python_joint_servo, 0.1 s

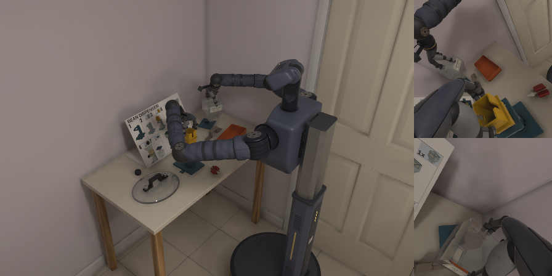R joints 83 33 -83 71 45 -85 63, 693 -281 223, -10 -18 -98, 89 -47 -1, 85, tips 15 -4 124, 24 95 125, 6 96 125, -10 43 56, -22 42 51. L joints 74 32 -66 80 100 -77 -50, 568 86 239, 2 0 -100, 5 100 1, 52, tips 15 -12 124, 24 -79 125, 6 -79 125, -10 -42 56, -22 -42 51. Torso joints 729. Base. Camera -615 1427 1441, 51 -64 -57, -78 -62 0
right.servo_j([1.443, 0.568, -1.447, 1.238, 0.791, -1.489, 1.099])
right.gripper.move(0.085)
right.move_thumb(0.015, -0.004, 0.124)
right.move_index(0.024, 0.095, 0.125)
right.move_middle(0.006, 0.096, 0.125)
right.move_ring(-0.010, 0.043, 0.056)
right.move_little(-0.022, 0.042, 0.051)
left.servo_j([1.283, 0.556, -1.149, 1.396, 1.753, -1.347, -0.872])
left.gripper.move(0.052)
left.move_thumb(0.015, -0.012, 0.124)
left.move_index(0.024, -0.079, 0.125)
left.move_middle(0.006, -0.079, 0.125)
left.move_ring(-0.010, -0.042, 0.056)
left.move_little(-0.022, -0.042, 0.051)
torso.move(0.729)
base.move(0.000, 0.000, 0.000)

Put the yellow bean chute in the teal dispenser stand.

right.servo_j([1.444, 0.568, -1.446, 1.240, 0.791, -1.491, 1.099])
right.gripper.move(0.070)
right.move_thumb(0.016, 0.021, 0.125)
right.move_index(0.023, 0.081, 0.126)
right.move_middle(0.005, 0.085, 0.125)
left.servo_j([1.262, 0.555, -1.154, 1.396, 1.737, -1.329, -0.895])
left.gripper.move(0.038)
left.move_thumb(0.017, -0.039, 0.119)
left.move_index(0.023, -0.066, 0.123)
left.move_middle(0.006, -0.064, 0.122)
left.move_ring(-0.010, -0.041, 0.057)
